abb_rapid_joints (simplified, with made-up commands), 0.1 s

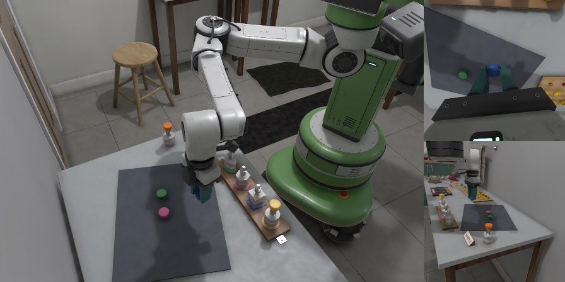R joints 58 96 -95 112 93 -83 63, 835 -93 109, 1 0 -100, 17 99 0, 28. Torso joints 273. Base. Camera 1213 256 802, -55 -46 -70, -64 77 1
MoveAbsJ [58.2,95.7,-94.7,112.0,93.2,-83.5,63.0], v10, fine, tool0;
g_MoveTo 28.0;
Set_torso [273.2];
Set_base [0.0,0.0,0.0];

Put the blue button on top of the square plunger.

MoveAbsJ [60.1,98.5,-91.1,120.3,96.7,-84.8,69.4], v400, fine, tool0;
g_MoveTo 18.1;
Set_torso [274.2];
